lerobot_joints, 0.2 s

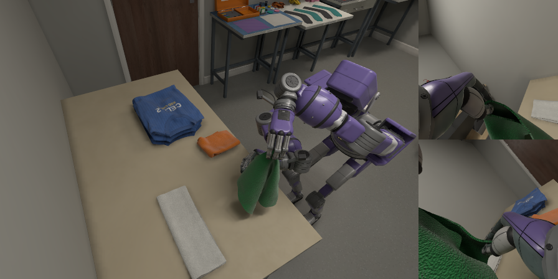R joints 115 2 -75 88 -17 -110 152, 685 33 988, 97 16 -17, 19 -97 17, 0, tips 15 37 126, 19 53 126, 3 52 127, -12 47 122. L joints 160 5 -88 60 45 -113 78, 665 104 1141, 32 36 -88, -59 -65 -48, 0, tips 15 -42 122, 21 -57 125, 4 -55 124, -12 -53 122. Torso joints 221. Base. Camera 1061 418 1697, -34 -60 -73, -88 48 2
{"right_j1.pos": 115.5, "right_j2.pos": 2.0, "right_j3.pos": -74.7, "right_j4.pos": 88.3, "right_j5.pos": -17.2, "right_j6.pos": -109.5, "right_j7.pos": 152.1, "right_grip.pos": 0, "right_thumb_x.pos": 14.6, "right_thumb_y.pos": 37.2, "right_thumb_z.pos": 126.0, "right_index_x.pos": 19.4, "right_index_y.pos": 52.8, "right_index_z.pos": 126.1, "right_middle_x.pos": 3.3, "right_middle_y.pos": 52.4, "right_middle_z.pos": 127.4, "right_ring_x.pos": -12.3, "right_ring_y.pos": 46.8, "right_ring_z.pos": 121.9, "left_j1.pos": 160.3, "left_j2.pos": 5.5, "left_j3.pos": -87.9, "left_j4.pos": 59.8, "left_j5.pos": 44.6, "left_j6.pos": -112.9, "left_j7.pos": 77.7, "left_grip.pos": 0, "left_thumb_x.pos": 15.1, "left_thumb_y.pos": -42.0, "left_thumb_z.pos": 122.5, "left_index_x.pos": 21.4, "left_index_y.pos": -56.6, "left_index_z.pos": 124.6, "left_middle_x.pos": 4.2, "left_middle_y.pos": -55.3, "left_middle_z.pos": 124.2, "left_ring_x.pos": -12.4, "left_ring_y.pos": -52.6, "left_ring_z.pos": 122.1, "t1.pos": 221.0, "forward.pos": 0.0, "left.pos": 0.0, "turn_left.pos": 0.0}

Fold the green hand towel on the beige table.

{"right_j1.pos": 115.3, "right_j2.pos": 6.5, "right_j3.pos": -73.4, "right_j4.pos": 94.4, "right_j5.pos": -16.1, "right_j6.pos": -106.5, "right_j7.pos": 144.4, "right_grip.pos": 0, "right_thumb_x.pos": 17.9, "right_thumb_y.pos": 66.0, "right_thumb_z.pos": 114.2, "right_index_x.pos": 19.7, "right_index_y.pos": 38.9, "right_index_z.pos": 120.3, "right_middle_x.pos": 4.7, "right_middle_y.pos": 40.7, "right_middle_z.pos": 121.6, "right_ring_x.pos": -12.3, "right_ring_y.pos": 46.8, "right_ring_z.pos": 121.9, "left_j1.pos": 160.0, "left_j2.pos": 10.5, "left_j3.pos": -85.5, "left_j4.pos": 67.2, "left_j5.pos": 46.1, "left_j6.pos": -110.0, "left_j7.pos": 76.2, "left_grip.pos": 0, "left_thumb_x.pos": 17.0, "left_thumb_y.pos": -57.9, "left_thumb_z.pos": 115.6, "left_index_x.pos": 20.2, "left_index_y.pos": -47.1, "left_index_z.pos": 121.4, "left_middle_x.pos": 4.4, "left_middle_y.pos": -52.3, "left_middle_z.pos": 122.6, "left_ring_x.pos": -12.5, "left_ring_y.pos": -52.6, "left_ring_z.pos": 122.1, "t1.pos": 219.9, "forward.pos": 0.0, "left.pos": 0.1, "turn_left.pos": 0.0}
